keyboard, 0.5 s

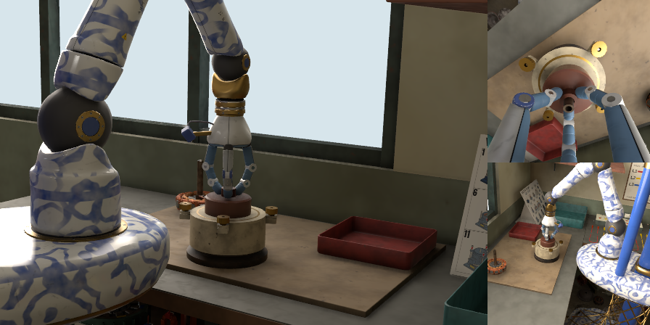R -21 322 1409, 1 100 0, 3 0 100, 25, tips 0 -20 146, 18 10 146, -18 10 147. Base. Camera 473, 1 19 98, 100 -3 0

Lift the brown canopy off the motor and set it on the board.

> r37 e1 x17 thumb 0 13 -8 index -15 -9 -12 middle 16 -9 -12
